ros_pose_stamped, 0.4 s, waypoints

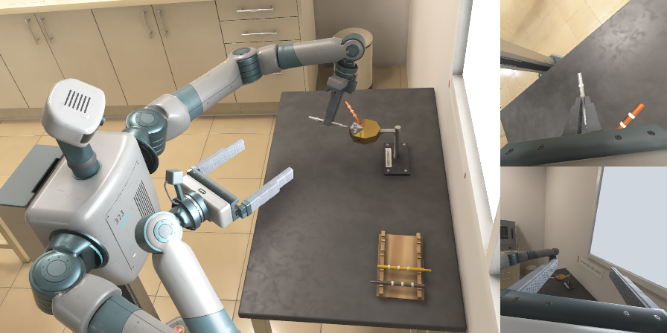R 475 13 530, 53 85 -7, 85 -53 -1, 128. L 497 628 130, -30 -26 -92, 28 90 -34, 9. Camera 756 -731 1257, -28 68 -68, 96 25 -15
right_pose: {position: {x: 0.4746, y: 0.0126, z: 0.5304}, orientation: {x: -0.641, y: -0.354, z: -0.594, w: 0.333}}
right_gripper: {position: 0.1280}
left_pose: {position: {x: 0.4973, y: 0.6278, z: 0.1296}, orientation: {x: -0.163, y: -0.966, z: 0.154, w: 0.127}}
left_gripper: {position: 0.0085}

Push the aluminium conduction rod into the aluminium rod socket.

right_pose: {position: {x: 0.4745, y: 0.0122, z: 0.5303}, orientation: {x: -0.641, y: -0.354, z: -0.594, w: 0.333}}
left_pose: {position: {x: 0.5035, y: 0.6253, z: 0.1303}, orientation: {x: -0.164, y: -0.966, z: 0.154, w: 0.127}}
left_gripper: {position: 0.0000}
